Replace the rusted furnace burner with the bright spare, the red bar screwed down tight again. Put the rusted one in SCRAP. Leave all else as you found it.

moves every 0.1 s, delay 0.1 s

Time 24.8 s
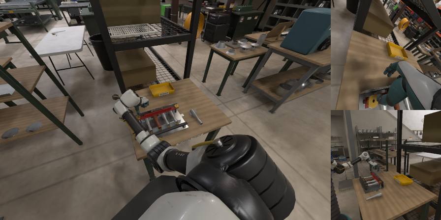C548 R457647385500600500521500598060t514509625i523584625m506584625r490540566l478539560e495621296 E458547

R499498496500504500500t501511500i500488500m500488500
R498498493501509500500t500511500
R497498491501514500500t500511500m500489500
R497498490501517499500t500506499i500497499m500497499r500500499l501500499
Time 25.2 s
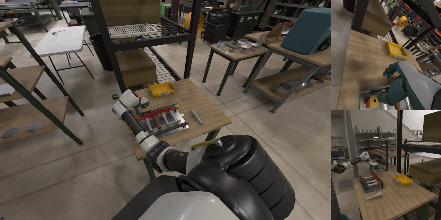C548 R457647384500600500526500597044t515516625i523575626m506576625r490540566l478539560e493621295 E458547

R497498490500519499500t502523494i499489497m500490497r500500497l501500498
R497498489500519499500t500505499i500496500m500497500r500500499l500500499
R497497490501518500500t501518495i499489498m500490498r500500498l500500498
R497498489501518500500t499489503i501506502m500505502r500500502l500500501
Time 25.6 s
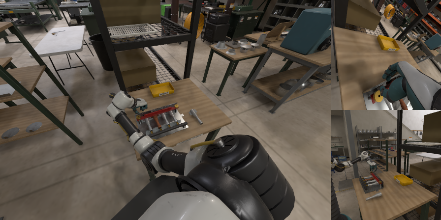C548 R456646380501600501549499587018t516533622i523566624m506567623r490540564l479539558e488618294 E458547

R497498489501518499500i501506501
R497498489500518499500
R497498490500518500500
R497499491501518500500t500498500
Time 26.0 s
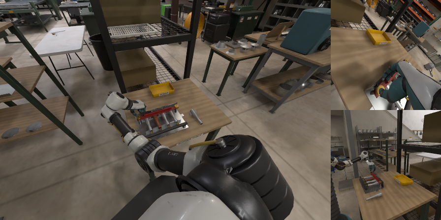C548 R455646376502600502570498572032t515524624i524571625m506571625r490540566l479539559e483615294 E458547

R498502491501517499500
R498506493500515499500
R499510495500512500500
R499511497500509500500
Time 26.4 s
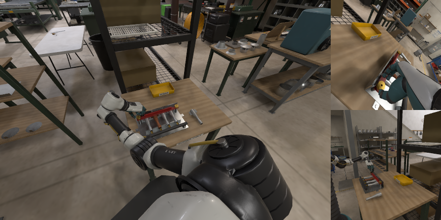C548 R454648373503600502585496553034t515522624i524572625m506572625r490540566l479539559e480611296 E458547

R500509498500505500500
R500503499500502500500
hold
hold
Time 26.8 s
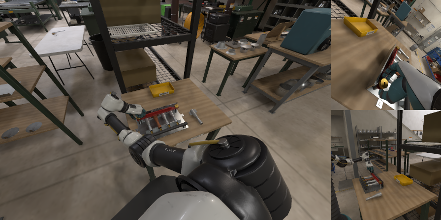C548 R454652373503600502589496545034t515522624i524572625m506571625r490540566l479539559e479610297 E458547

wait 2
Rt500506500i500495500m500495500
hold
Ri500495500m500495500
Rt500505500i500495500m500495500
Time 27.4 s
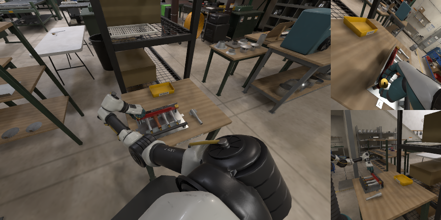C548 R454652373503600502589496545025t515527624i524567625m506567625r490540566l479539559e479610297 E458547

Rt500504500i500495500m500495500
Rt500499500i500497500m500498500
Rt501509497i499496498m500496498r500500499l500500499
Rt502520493i498492497m500493496r500500497l500500497
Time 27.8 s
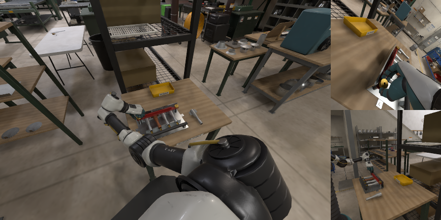C548 R454652373503600502589496545023t515527625i524564626m506564626r490540566l479539559e479610297 E458547

Rt503527490i498489496m500489495l501500497
Rt502525491r500500497
R500498499500499500500i498488496r500500497l501501498
R500497499500492500500l501501498
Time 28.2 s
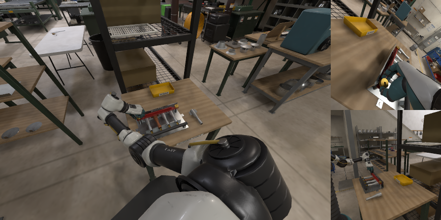C548 R454652373503600502589496545019t515530624i524564625m507564625r490540563l479539557e479610297 E458547

R500497499500484500500r500500497l500500498
R500497499501480500500r500500497l500500498
R500497498501480500500
R500495498500481500500r500501497l500501498
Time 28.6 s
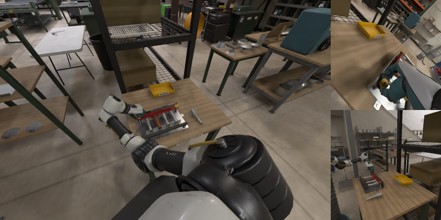C548 R454652373503600502577496563019t515530624i524564625m507564625r490540559l479540554e482614294 E458547

R500492499500482500500
R499484500500488500500
R497477501500493500500r500501499l500501499
R492479506500493500500
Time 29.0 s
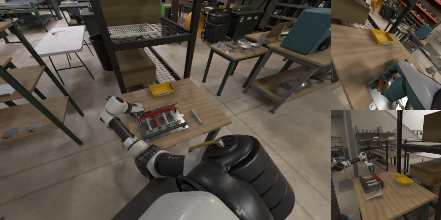C548 R453647373502600502562497578019t515530624i524564625m507564625r490541557l479541552e484618290 E458547

R488488511500489500500
R484494517499484501500r499501499
R482498520499481501500
R480501521499480501500
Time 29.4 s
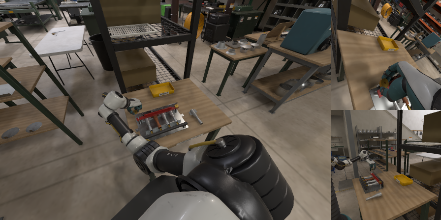C548 R448644379501600502547498588019t515530624i524564625m507564625r490542556l478541551e483615293 E458547

R480506519499481501500
R484516515499484501500
R488528510500488501500
R494540505
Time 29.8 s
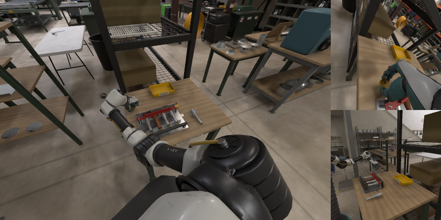C548 R441649386500600500524500597019t515530624i524564625m507564625r490542556l478542551e483612298 E458547

R498544501
R500536498500500500500
R500523498
R500511499
